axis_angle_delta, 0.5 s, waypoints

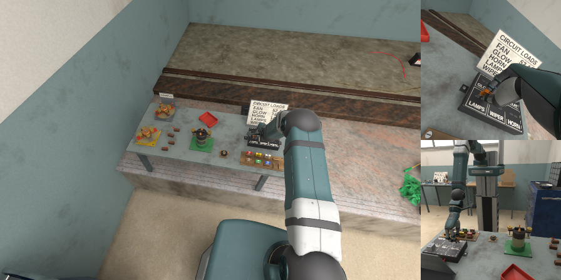R 712 122 75, 6 14 -99, 100 -2 6, 3, tips 15 38 124, 21 55 125, 4 58 124. Base. Camera 9 194 974, 54 17 -82, 29 -96 0

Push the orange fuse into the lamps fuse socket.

position: -0.1 0.6 -0.8; rotation: 0.97 0.03 -0.25 0.7; gripper: 0.0; thumb: 0.2 1.3 -0.4; index: -0.1 -1.0 -0.4; middle: 0.0 -0.3 -0.1
